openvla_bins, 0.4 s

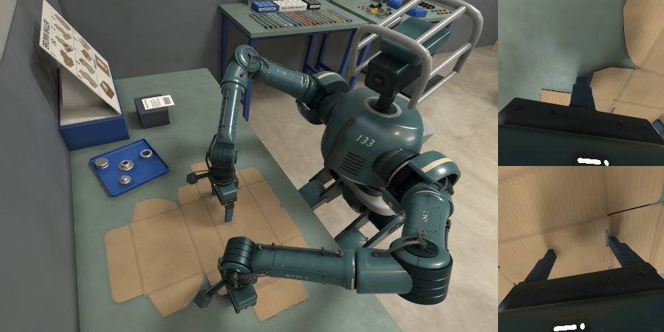R -85 120 863, -9 70 71, -43 -67 61, 100. L -36 317 672, -9 70 71, -42 -67 61, 0. Base. Camera 717, 9 -70 -71

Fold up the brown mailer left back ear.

128 128 128 128 128 128 232 127 129 129 128 128 128 1 128 128 128
